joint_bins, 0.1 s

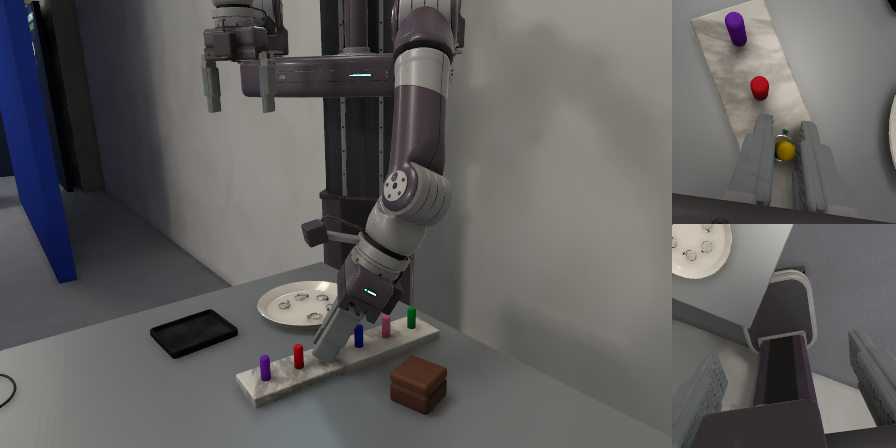R joints -20 5 34 114 0 28 20, 340 -87 314, 0 0 -100, 0 -100 0, 94. L joints 8 94 7 44 49 40 62, 589 150 31, 17 -47 -87, -94 -34 0, 19. Torso joints 928. Camera 1125 357 366, -90 -32 -29, -33 94 -3

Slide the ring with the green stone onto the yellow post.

128 128 128 128 128 128 128 255 128 127 128 129 129 128 128 92 128
